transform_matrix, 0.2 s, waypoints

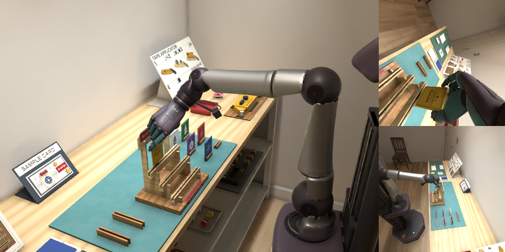R 539 -10 216, 53 -11 -84, 19 98 -1, 42, tips 14 7 125, 15 84 126, 6 44 68, -10 41 61, -22 40 55. Base. Camera 160 902 796, 25 -84 -47, -96 -27 -2
matrix: -0.826 0.191 0.530 0.539 0.157 0.982 -0.109 -0.010 -0.541 -0.006 -0.841 0.216; gripper: 0.042; thumb: 0.014 0.007 0.125; index: 0.015 0.084 0.126; middle: 0.006 0.044 0.068; ring: -0.010 0.041 0.061; little: -0.022 0.040 0.055
base: 0.000 0.000 0.000

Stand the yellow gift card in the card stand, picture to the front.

matrix: -0.823 0.190 0.535 0.543 0.158 0.982 -0.106 -0.009 -0.545 -0.003 -0.838 0.213; gripper: 0.027; thumb: 0.014 0.011 0.125; index: 0.015 0.081 0.126; middle: 0.006 0.044 0.069; little: -0.021 0.040 0.055
